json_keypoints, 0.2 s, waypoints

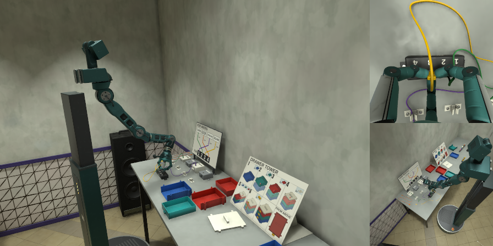R 421 -87 42, -17 18 -97, 70 71 1, 9, tips 0 -15 137, 14 8 137, -6 4 133. Base. Camera -496 -1641 825, 58 78 -23, 79 -61 -6
{"arm": {"points": [442.1, -108.3, 158.4, 411.0, -97.1, 42.1, 431.5, -76.1, 42.3], "thumb": [0.0, -15.1, 136.6], "index": [14.2, 8.2, 136.5], "middle": [-6.4, 3.7, 133.2]}, "base": [0.0, 0.0, 0.000]}

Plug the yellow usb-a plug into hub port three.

{"arm": {"points": [444.6, -109.6, 155.3, 416.8, -94.9, 39.1, 430.8, -80.6, 39.2], "thumb": [0.0, -4.2, 129.5], "index": [0.2, 0.2, 126.4], "middle": [1.5, -0.3, 127.2]}}
